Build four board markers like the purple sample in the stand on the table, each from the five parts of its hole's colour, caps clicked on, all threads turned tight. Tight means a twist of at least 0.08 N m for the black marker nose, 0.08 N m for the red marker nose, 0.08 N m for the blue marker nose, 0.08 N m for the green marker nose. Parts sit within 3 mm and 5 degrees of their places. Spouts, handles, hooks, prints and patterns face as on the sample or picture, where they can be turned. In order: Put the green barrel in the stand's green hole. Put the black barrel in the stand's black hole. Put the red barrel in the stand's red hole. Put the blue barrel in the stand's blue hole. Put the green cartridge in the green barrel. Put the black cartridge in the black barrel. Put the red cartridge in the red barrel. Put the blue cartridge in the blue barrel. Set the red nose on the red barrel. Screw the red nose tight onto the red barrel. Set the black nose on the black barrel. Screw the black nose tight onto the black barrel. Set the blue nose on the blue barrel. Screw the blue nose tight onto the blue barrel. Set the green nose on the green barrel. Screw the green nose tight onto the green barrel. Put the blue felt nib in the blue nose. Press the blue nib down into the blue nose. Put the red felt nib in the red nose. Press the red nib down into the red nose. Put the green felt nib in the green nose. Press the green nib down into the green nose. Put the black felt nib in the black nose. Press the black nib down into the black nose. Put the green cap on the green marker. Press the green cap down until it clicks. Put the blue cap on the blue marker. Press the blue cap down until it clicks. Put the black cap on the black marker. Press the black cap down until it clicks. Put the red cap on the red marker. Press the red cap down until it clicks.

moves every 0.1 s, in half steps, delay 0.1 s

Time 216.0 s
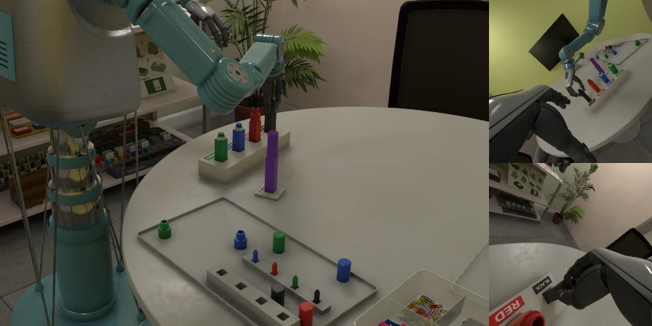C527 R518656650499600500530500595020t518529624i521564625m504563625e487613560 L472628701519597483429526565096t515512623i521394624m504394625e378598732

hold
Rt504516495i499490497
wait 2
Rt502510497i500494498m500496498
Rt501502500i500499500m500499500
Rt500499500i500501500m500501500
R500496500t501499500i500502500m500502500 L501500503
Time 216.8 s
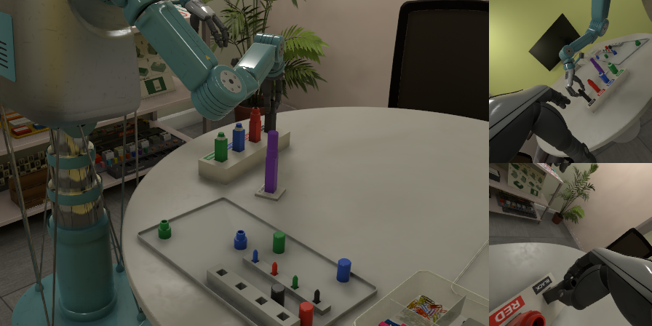C527 R518656650500600500530500595022t517528625i521564625m503563625e486614560 L472628701519597483429526565096t515512623i521394624m504394625e378598732

R500484500t501499500i500502500m500502500 L500500516500498500500
R501466498t501498500i500502500m500503500 L500500535500496500500
R500442484500498500500t499494500i500506500m500507500 L499500563500494500500
R502428462500496500500t498495500m500507500 L500500584500494500500
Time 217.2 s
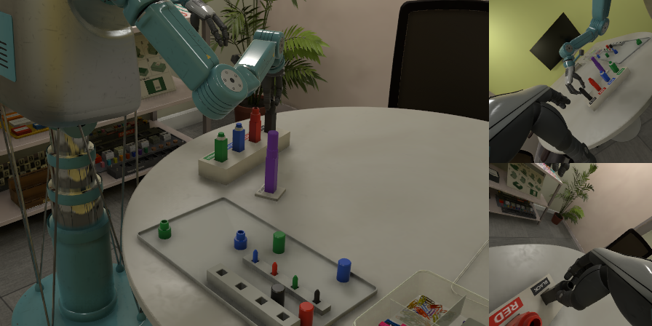C527 R518651650500600500530500595026t518526625i521567625m503567625e488612559 L472628706520597483428526564096t515512623i521394624m504394625e377597733

R503434427500496500500t498496500 L499500598500492500500
R503448396500494500500m501502500e489432402 L498500602500490500500
R502462382499492502500t499499500i500501500e472430396 L498500599500490500500
R501472379499490502500t499500500e451448407 L499500591500492500500
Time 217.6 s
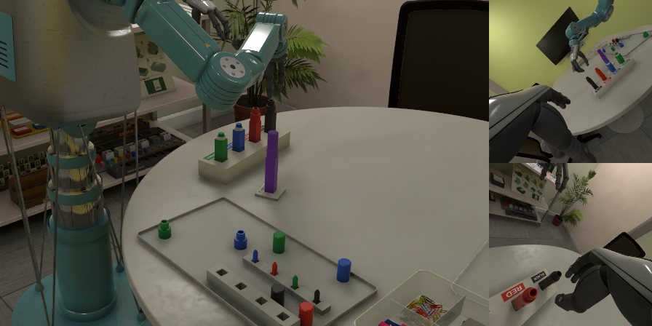C527 R519637629500600500526500597037t516521625i521572625m504573625e486598540 L472628730521596484423526558096t515512623i521394624m504394625e378594734

R502480377500490500500e431480425 L499500570502494501500
R504486374500492500500e418506443 L500500547502496501500
R505492369497492501500e418516457 L499500525
R504496367497492501500
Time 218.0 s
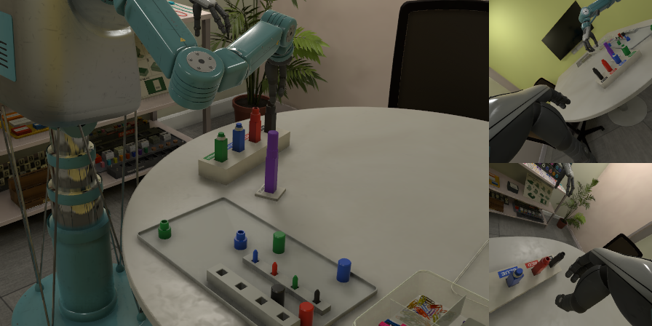C527 R519633607500600501520499598037t516521625i521573625m504573625e470598527 L472628741521597484422526556096t515512623i521394624m504394625e381590734

R504500367497492501500 L502500501500498500500
R504502371499492502500
R503504387499494502500
R504508406497496501500
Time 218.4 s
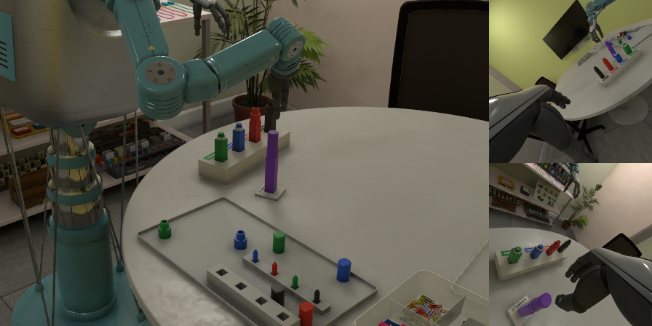C527 R520633580500600501514499599037t516521625i521573625m504573625e457599523 L472628741521596485421526556096t515512623i521394624m504394625e381591734

R502510431497498501500
R501510456499498502500
R500508477
hold
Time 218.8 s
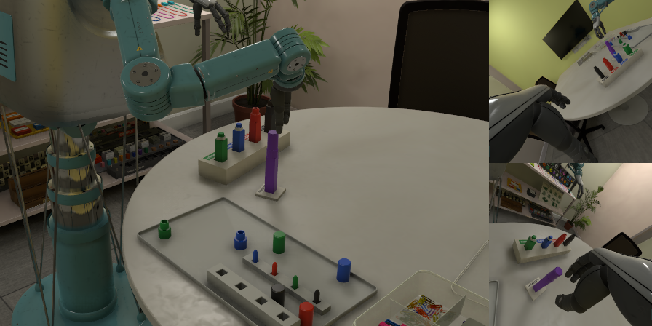C527 R520634567500600501511499599037t516521625i521573625m504573625e455599522 L472628741521597485421526556096t515512623i521394624m504394625e381591734

hold
hold
B497499498
B487495493
B472489486
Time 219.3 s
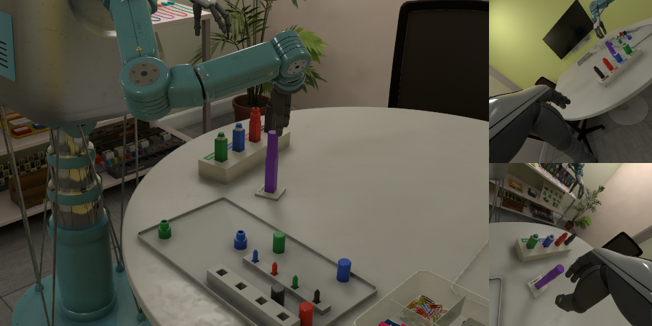C527 R519635565499600500512500599037t516521625i521573625m504573625e453599519 L472629740521597484421526556096t515512623i521394624m504394625e381591732

R497500493501500498500 B459484480
B452482476
R499500497 B452482476
B457484478
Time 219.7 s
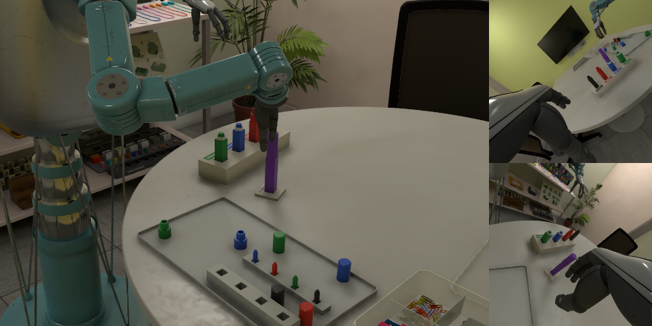C527 R507635538500600500518500598037t516521625i521573625m504573625e437599496 L472628716520597483425526561096t515512623i521394624m504394625e380591713

B467487483
B481493490
hold
hold
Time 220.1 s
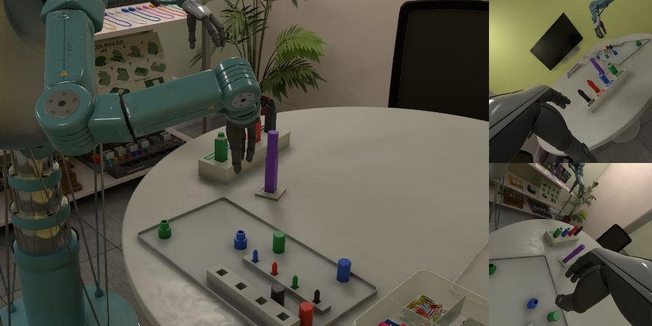C527 R498635520500600501523499597037t516521625i521573625m504573625e428599484 L470628699519597483428526564096t515512623i521394624m504394625e379591704

hold
hold
hold
hold
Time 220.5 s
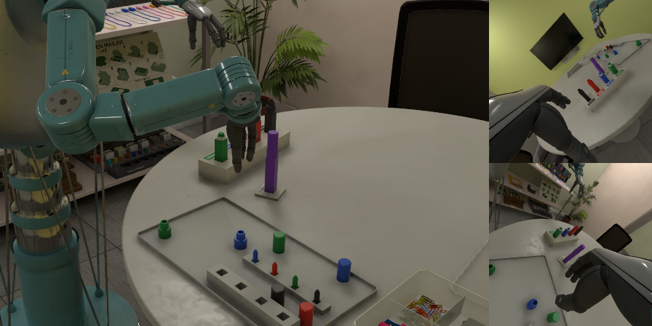C527 R499635522500600500522500597037t516521625i521573625m504573625e428599485 L470628701519597483428526564096t515512623i521394624m504394625e379591704

hold
R500514500500498500500
R501532498500492500500
R501558498500484500500
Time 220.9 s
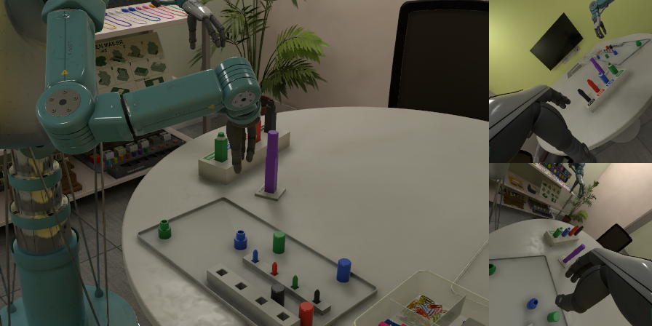C527 R499637522500600500521500598037t516521625i521573625m504573625e429600485 L470628701519597482428526564096t515512623i521394624m504394625e379591704

R501580498500478500500
R501600498500470500500
R501606498500464500500
R501592498500470500500
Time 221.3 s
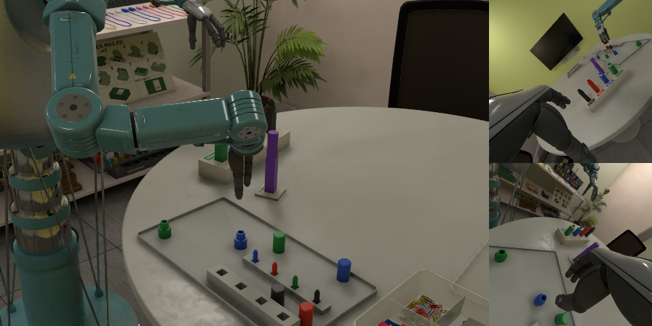C527 R499655521500600500502500600037t516521625i521573625m504573625e434603489 L470628701519597482428526564096t515512623i521394624m504394625e379591704

R500572500498480499500
R500552500498488499500
R498534499500494500500
R498516499500498500500
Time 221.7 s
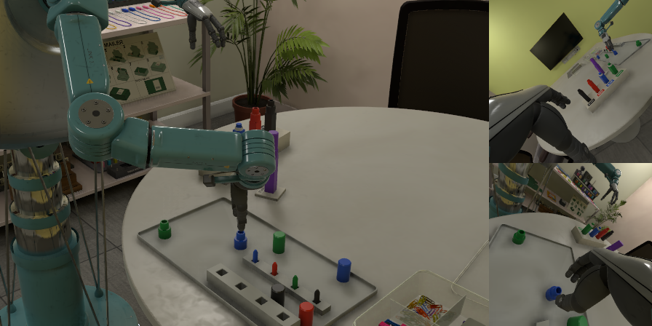C527 R499669521500600500489500599037t516521625i521573625m504573625e438606492 L470628701519597482428526564096t515512623i521394624m504394625e379591704

hold
R500500500
hold
hold
R501510503
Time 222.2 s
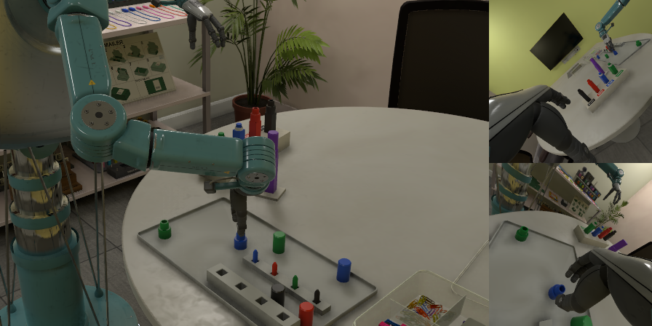C527 R499671521500600500488500599037t516521625i521573625m504573625e438606492 L470628701519597482428526564096t515512623i521394624m504394625e379591704

R501518503500498500500
R499524502
R500526500
R500528500
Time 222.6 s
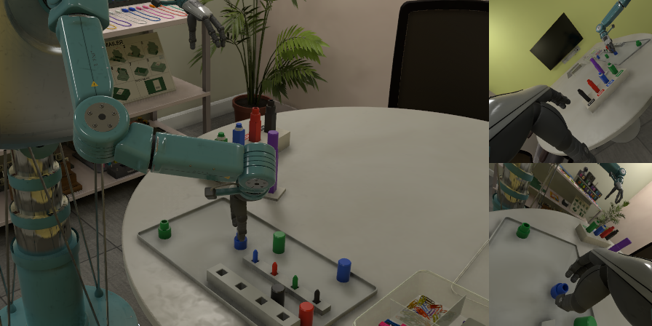C527 R499675521500600500487500599037t516521625i521573625m504573625e438608494 L470628701519597482428526564096t515512623i521394624m504394625e379591704

R500528500
R500524500
R500518500
R500510500
